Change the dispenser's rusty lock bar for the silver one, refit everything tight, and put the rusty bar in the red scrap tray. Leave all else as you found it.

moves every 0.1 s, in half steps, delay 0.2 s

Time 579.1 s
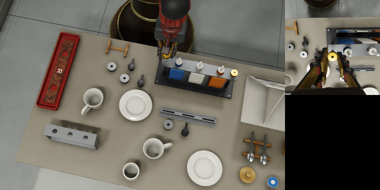C570 R528763386500600500598500482022e523622464

R499508504
R499508504
R500508502
R500508502
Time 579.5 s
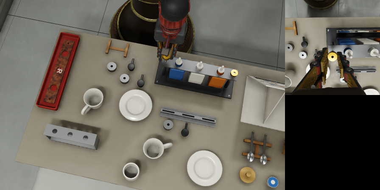C570 R528765386500600500598500482022e523623463

R500508502
R499508504
R499508504
R499508504
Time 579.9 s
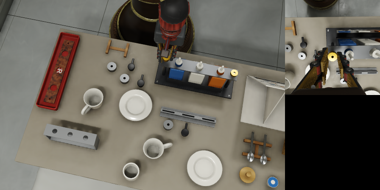C570 R528768386500600500598500482022e523625461

R500506502
R500506502
hold
hold
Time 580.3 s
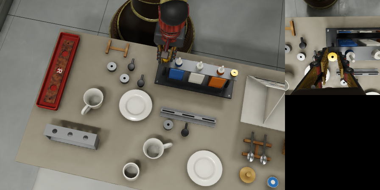C570 R528770386500600500598500482022e523626460

R500500502500530500500
R500498502500566500500
R500498502498596500500
R500498502498614500500
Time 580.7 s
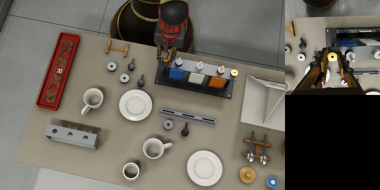C570 R528770386500600500597500475022e523626460

R500498502500622500500
R500498502500624500500
R500498502500624500500
R500498502500624500500
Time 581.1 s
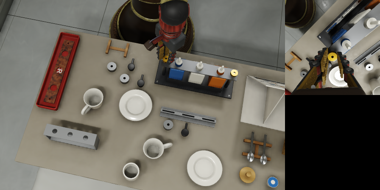C570 R529770386500600500552500415022e523626460

R500498502500624500500
R498498502498622500500
R498498502498622498500
R498498502500624498500
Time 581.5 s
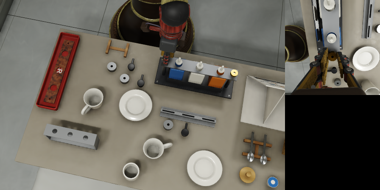C570 R529770386500600500467500406022e523626460

R498498502500624500500
R497498504500624500500
R497498504500624500500
R497498504500624500500
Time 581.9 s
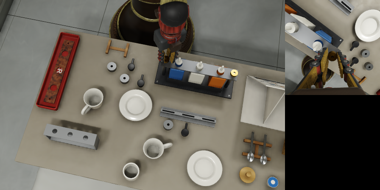C570 R528770386500600500406500466022e523626460

R499498504498622500500
R499498504498622500500
R499498504500624500500
R499498504500624498500
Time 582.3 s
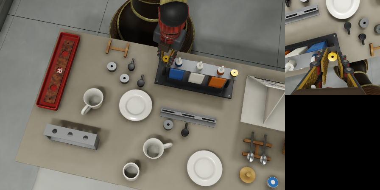C570 R528770386500600500414500551022e523626460

R499498504498624498500
R499498504498624500500
R499498504500624500500
R501498504500622500500
